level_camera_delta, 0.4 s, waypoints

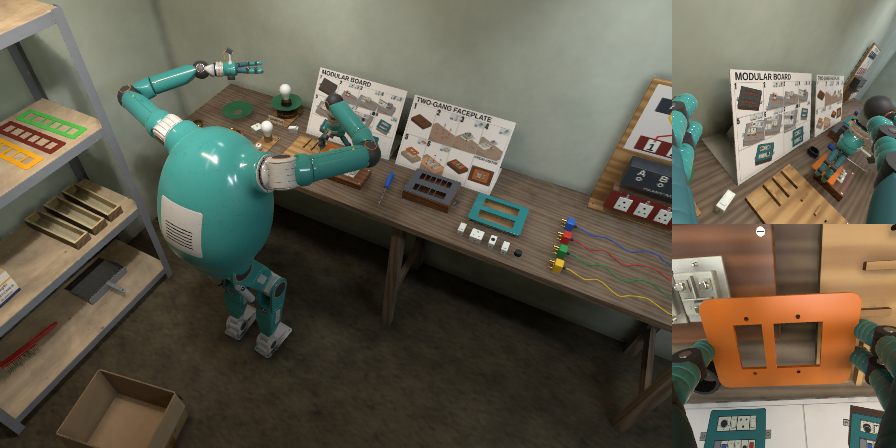R -7 1264 1600, 1 100 2, -88 0 47, 105, tips 0 -63 146, 12 59 147, -12 59 147. L -320 1007 1815, 98 7 16, 18 -35 -92, 126, tips 0 75 145, 12 -74 147, -12 -74 147. Base. Camera 2171, 0 73 68, 100 0 0

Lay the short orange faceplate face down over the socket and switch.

R549505436499500500485t500509502i500492501m500491501 L500500500500500500500t500500501i500500500m500500500 B500500500
